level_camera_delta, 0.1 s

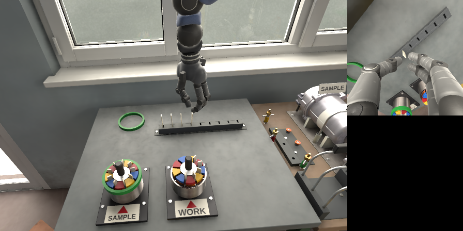R 53 457 623, 5 100 0, 75 -4 -66, 14, tips 0 -19 177, 15 17 178, -15 17 178. Base. Camera 593, -2 63 77, 100 4 0

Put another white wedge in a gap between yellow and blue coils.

R497510497500500500499t500500500i500500500m500500500 B500500500
